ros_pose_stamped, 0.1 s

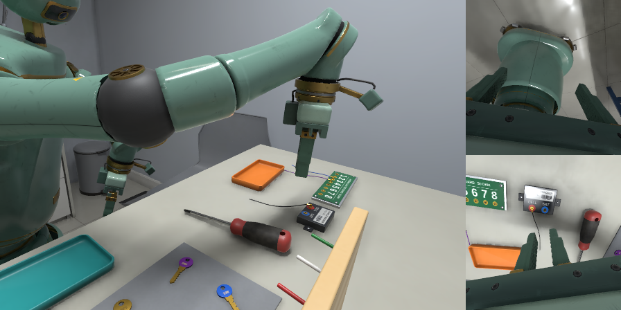R 670 -376 903, 0 2 -100, -51 -86 -1, 21. L 295 -26 654, -29 0 -96, 0 -100 0, 110. Camera 404 -759 1086, 31 88 -35, 95 -30 6
right_pose: {position: {x: 0.6703, y: -0.3758, z: 0.9034}, orientation: {x: -0.964, y: 0.266, z: 0.004, w: 0.007}}
right_gripper: {position: 0.0207}
left_pose: {position: {x: 0.2952, y: -0.0261, z: 0.6541}, orientation: {x: -0.989, y: 0.000, z: 0.148, w: 0.002}}
left_gripper: {position: 0.1100}

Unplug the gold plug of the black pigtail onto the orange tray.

right_pose: {position: {x: 0.7063, y: -0.3813, z: 0.8856}, orientation: {x: -0.960, y: 0.281, z: -0.005, w: 0.005}}
right_gripper: {position: 0.0127}
left_pose: {position: {x: 0.2954, y: -0.0260, z: 0.6541}, orientation: {x: -0.989, y: 0.000, z: 0.148, w: 0.002}}
